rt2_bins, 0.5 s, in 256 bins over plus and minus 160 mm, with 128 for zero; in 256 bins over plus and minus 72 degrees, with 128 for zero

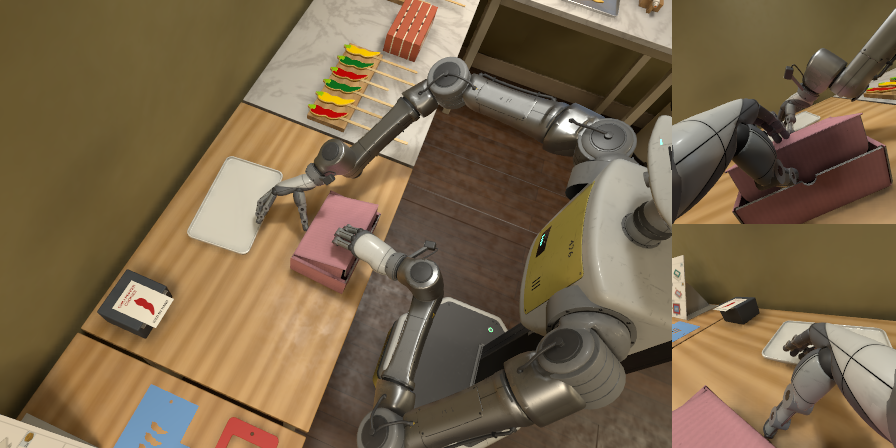R 716 16 58, -13 66 -74, 98 19 0, 104, tips 8 -13 132, 25 112 135, 7 112 136, -11 113 131. L 517 16 111, 43 -30 -85, -88 4 -47, 50, tips 13 -18 134, 25 -83 136, 7 -85 136, -11 -85 131. Base. Camera 469 557 1145, 9 -48 -87, -92 -37 11

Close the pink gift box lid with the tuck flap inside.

0 128 128 128 128 128 128 0 129 131 129 128 128 128 128 128 128 128 128 128 115 128 109 128 128 128 116 126 134 128 128 125 128 128 124 128 128 124 128 128 128 128
